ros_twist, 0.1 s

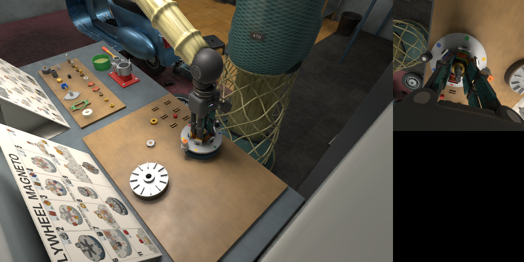R 639 -11 98, 0 0 -100, 95 -33 0, 32. Base. Camera 1115 207 655, -60 -30 -74, -48 88 3

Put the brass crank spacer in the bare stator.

twist: {linear: {x: 0.000, y: 0.000, z: 0.000}, angular: {x: 0.00, y: 0.00, z: 0.00}}
gripper: {position: 0.040}
cmd_vel: {linear: {x: 0.000, y: 0.000}, angular: {z: 0.00}}
